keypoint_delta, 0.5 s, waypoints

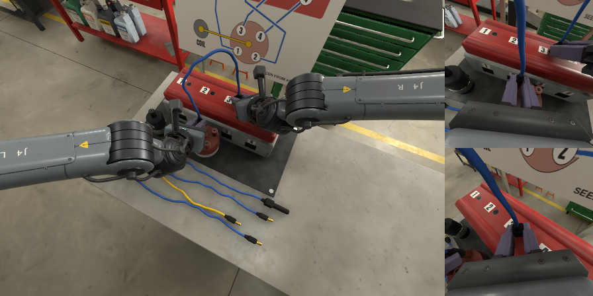R 52 480 400, -32 61 73, 92 0 40, 22. L -70 489 318, 23 59 77, 96 0 -28, 14. Base. Head -10 64. Camera 637, 0 90 44, 100 0 0

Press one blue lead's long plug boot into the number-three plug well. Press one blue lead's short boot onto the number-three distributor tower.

R499499501520502506480502489 L500499502487504500513504492 B500500500 E499500
